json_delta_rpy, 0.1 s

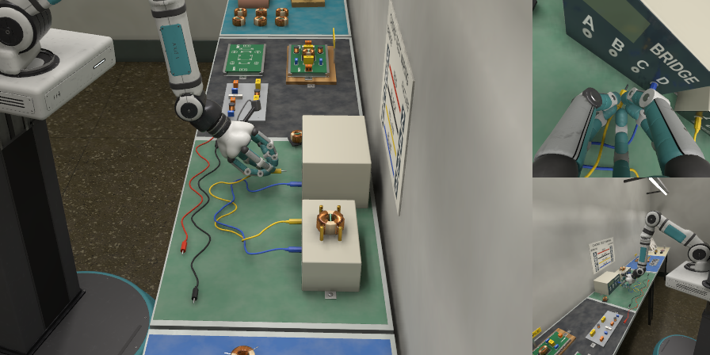R 607 149 62, 69 23 -69, 11 -97 -22, 12, tips 0 -14 147, 13 -5 146, 9 11 147, -8 12 147, -14 -5 147. Base. Camera 1148 -1272 1037, -30 78 -55, 94 35 -1

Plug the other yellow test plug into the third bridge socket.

{"arm": {"position": {"x": 4.4, "y": 1.3, "z": -1.5}, "grip": 0.07}}
